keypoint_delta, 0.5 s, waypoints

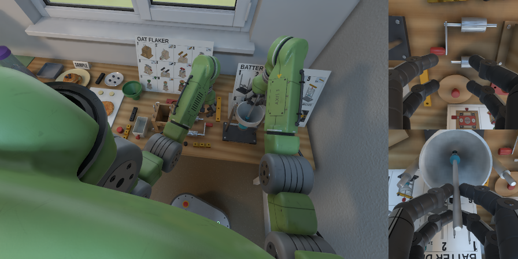R 248 544 425, 3 98 19, -99 0 13, 4, tips 19 -6 147, 18 14 147, -18 7 146, -18 -6 146. L 39 651 440, 0 100 0, -99 0 13, 35, tips 18 26 147, 18 -26 147, -18 -25 147, -18 26 146. Base. Head 27 62. Camera 1566, 0 88 47, 100 0 0

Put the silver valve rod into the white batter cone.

R500525500495500500504500499t500507497i500491497m500494497r500507497 L500500500496500501505500500t500500500i500500500m500500500r500500500
